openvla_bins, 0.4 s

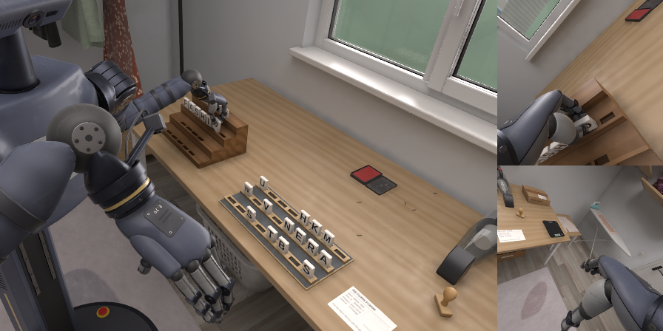R -83 151 508, -8 81 58, 93 27 -26, 96, tips 15 -12 123, 21 106 124, 4 106 125, -13 107 122, -28 104 102. L -122 -175 1523, -9 76 65, -79 35 -51, 7, tips 15 -36 124, 24 -58 126, 6 -59 125, -10 -43 56, -22 -42 51. Base. Camera 1646, 8 -81 -58

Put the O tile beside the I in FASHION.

128 128 128 128 128 128 255 128 128 128 128 128 128 128 128 128 128 128 128 128 128 128 126 132 133 118 131 122 0 128 128 128 128 128 128 128 128 128 128 128 128 128 128 128 128 128 128
